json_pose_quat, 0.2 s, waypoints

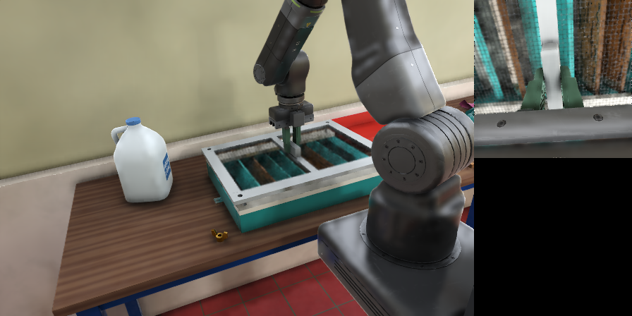R 450 35 132, 0 0 -100, 0 -100 0, 17. Base. Camera -300 420 533, 86 -25 -45, -33 -94 -9
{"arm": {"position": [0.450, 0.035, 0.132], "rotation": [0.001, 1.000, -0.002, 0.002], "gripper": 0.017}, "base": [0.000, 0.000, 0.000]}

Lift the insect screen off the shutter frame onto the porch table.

{"arm": {"position": [0.399, 0.067, 0.133], "rotation": [0.000, 1.000, 0.000, 0.001], "gripper": 0.000}}
